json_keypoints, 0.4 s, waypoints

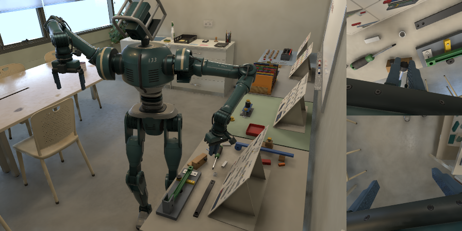R 389 -253 483, 0 0 -100, 0 100 0, 110. L 320 392 139, -11 -17 -98, 64 -76 6, 16. Base. Camera 1439 435 925, -87 -18 -46, -19 98 -3
{"right": {"points": [389.3, -253.2, 603.3, 389.3, -318.1, 483.2, 389.3, -188.1, 483.3]}, "left": {"points": [332.5, 412.4, 256.3, 331.4, 378.2, 139.9, 308.0, 405.9, 137.6]}, "base": [0.0, 0.0, 0.000]}

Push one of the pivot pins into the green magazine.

{"right": {"points": [389.6, -253.8, 602.6, 389.6, -318.7, 482.5, 389.6, -188.7, 482.6]}, "left": {"points": [383.4, 331.0, 288.0, 376.8, 306.7, 169.8, 371.3, 335.3, 167.8]}, "base": [0.5, -0.2, 0.000]}
